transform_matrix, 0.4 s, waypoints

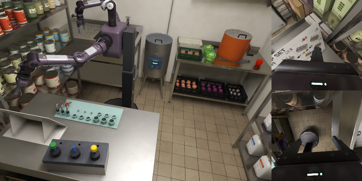R 487 -245 352, 0 0 -100, 0 -100 0, 110. L 486 802 304, 41 40 -82, 70 -72 0, 0. Base. Camera -430 1548 1109, 12 -77 -63, -98 -19 6
right matrix: 1.000 0.001 -0.005 0.487 0.001 -1.000 0.004 -0.245 -0.005 -0.004 -1.000 0.352; gripper: 0.110
left matrix: 0.585 0.698 0.413 0.486 0.571 -0.716 0.401 0.802 0.575 0.001 -0.818 0.304; gripper: 0.000
base: 0.000 0.000 0.000

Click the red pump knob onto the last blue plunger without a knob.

right matrix: 1.000 0.000 0.000 0.482 0.000 -1.000 -0.001 -0.239 0.000 0.001 -1.000 0.355
left matrix: 0.583 0.698 0.417 0.480 0.574 -0.716 0.398 0.808 0.576 0.007 -0.818 0.301
base: 0.001 -0.002 -0.001
